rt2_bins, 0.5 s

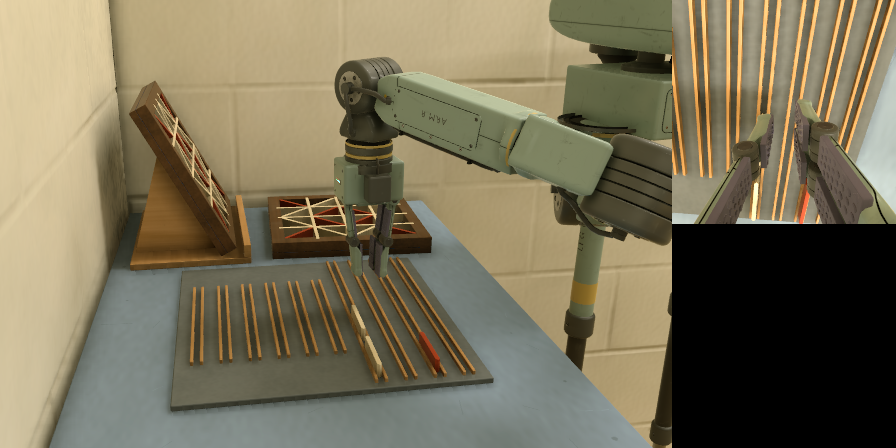R 588 -22 904, -1 -1 -100, -100 6 1, 18. Base. Camera 956 851 1281, -33 -89 -32, -94 34 0

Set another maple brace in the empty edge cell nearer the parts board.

0 149 160 109 130 128 107 217 128 128 128
